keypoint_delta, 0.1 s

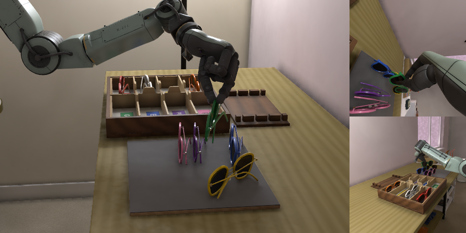R 92 325 1008, -10 68 -72, 93 -20 -32, 0, tips 20 48 148, 23 65 150, 8 54 77, -14 51 68. Base. Camera 467, 0 35 94, 100 0 0

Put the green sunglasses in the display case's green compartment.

R493491507502499500502499500t501510497i501491497m500500500r500500500
